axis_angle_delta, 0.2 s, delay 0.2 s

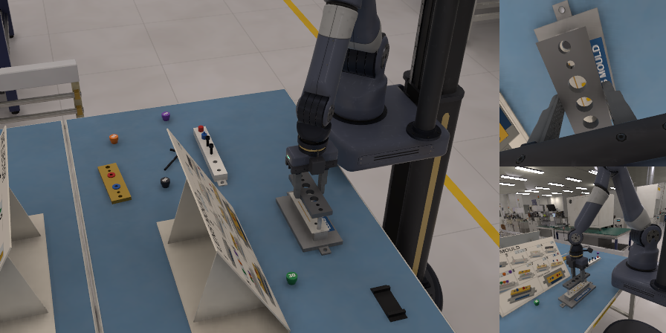R 297 265 893, 0 0 -100, -100 0 0, 50. Base. Camera 830 1493 1910, -24 -78 -58, -96 29 1

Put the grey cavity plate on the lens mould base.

position: 0.1 0.0 -0.8; rotation: 0.90 -0.17 -0.40 0.3; gripper: 4.0
base: 0.0 0.0 0.0
